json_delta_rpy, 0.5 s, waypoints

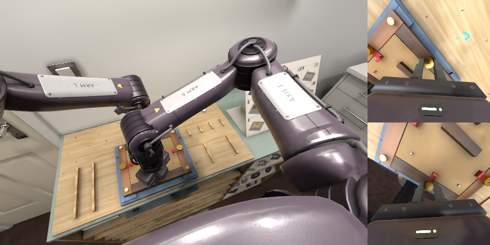R 339 -6 73, 0 0 -100, 63 -78 0, 22. L 520 -6 72, 0 0 -100, 72 -69 0, 24. Base. Camera 127 -27 631, 58 -22 -78, -35 -94 0

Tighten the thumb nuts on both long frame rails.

{"right": {"position": {"x": 0.3, "y": 0.2, "z": -0.4}, "rotation": {"roll": 0.0, "pitch": 0.1, "yaw": -2.3}, "grip": 0.34}, "left": {"position": {"x": 0.0, "y": 0.2, "z": -0.5}, "rotation": {"roll": 0.0, "pitch": 0.1, "yaw": -2.2}, "grip": 0.35}, "base": {"forward": 0.1, "left": -0.1, "turn_left": 0.0}}
